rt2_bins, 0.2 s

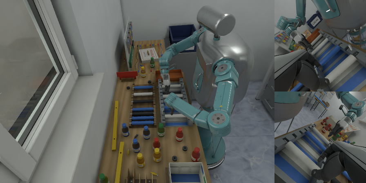R 338 -6 82, 1 1 -100, 0 100 1, 16, tips 16 26 124, 16 69 126, 7 44 67. L 329 210 95, 2 1 -100, 0 100 1, 18, tips 16 -24 125, 16 -69 126, 7 -44 68. Base. Camera 439 1053 1013, 9 -75 -65, -99 -4 -9

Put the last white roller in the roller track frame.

0 161 120 132 128 128 128 211 128 128 128 128 128 128 127 129 131 162 134 134 128 128 128 210 128 128 128 128 128 128 127 127 131 128 128 128
